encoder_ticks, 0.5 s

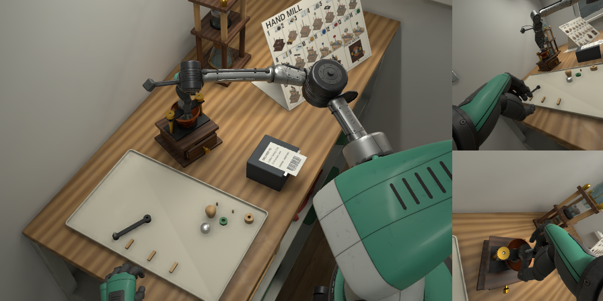R joints 131 53 -111 78 68 -93 83, 619 -432 1018, 0 -2 -100, 44 -90 1, 27, tips 16 18 106, 16 76 108, 6 44 74, -10 40 65, -22 39 60. L joints 66 48 -43 94 115 -57 -35, 564 85 968, 1 -55 -83, -41 76 -51, 16, tips 15 -32 124, 21 -62 125, 4 -62 125, -13 -63 122, -28 -65 109. Torso joints 176. Base. Camera 256 473 2004, 16 -61 -78, -97 -25 -1
3535,2656,786,2936,2821,993,2993,27,16,18,106,16,76,108,6,44,74,-10,40,65,-22,39,60,2804,2593,1554,3118,3354,1400,1647,16,15,-32,124,21,-62,125,4,-62,125,-13,-63,122,-28,-65,109,176,0,0,2048

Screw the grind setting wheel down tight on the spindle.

3516,2824,859,2967,3057,1304,2198,27,16,18,106,16,76,107,6,44,74,-10,40,65,-21,39,59,2805,2593,1554,3118,3354,1400,1647,16,15,-31,124,21,-62,125,4,-63,125,-13,-63,122,-28,-64,109,175,0,0,2048
